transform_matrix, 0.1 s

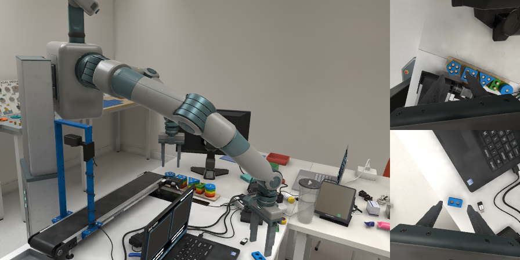R 476 -725 55, 0 0 -100, 16 99 0, 78. L 484 -58 119, 1 0 -100, 85 -53 1, 65. Base. Camera -286 -1400 732, 54 80 -26, 84 -55 5
right matrix: -0.987 0.158 -0.001 0.476 0.158 0.987 0.000 -0.725 0.001 0.000 -1.000 0.055; gripper: 0.078
left matrix: 0.530 0.848 0.006 0.484 0.848 -0.530 0.000 -0.058 0.003 0.006 -1.000 0.119; gripper: 0.065
base: 0.000 0.000 0.000

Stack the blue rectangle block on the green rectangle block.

right matrix: -0.986 0.167 0.000 0.476 0.167 0.986 -0.001 -0.725 0.000 -0.001 -1.000 0.052
left matrix: 0.530 0.848 0.006 0.484 0.848 -0.530 0.000 -0.058 0.003 0.005 -1.000 0.118
